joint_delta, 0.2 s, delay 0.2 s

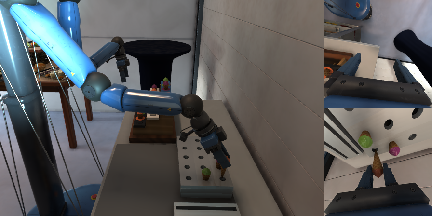R joints 14 34 57 1 -57 -3, 741 -373 143, 55 -12 -82, 20 98 -1, 31. L joints 53 -9 124 7 -109 -51, 283 442 148, 15 1 -99, 0 100 1, 94. Torso joints 831. Base. Camera 531 -1005 638, 0 90 -44, 100 1 1

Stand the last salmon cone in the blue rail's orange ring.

R431429732464338562499 L501500500500500499500 B500500500
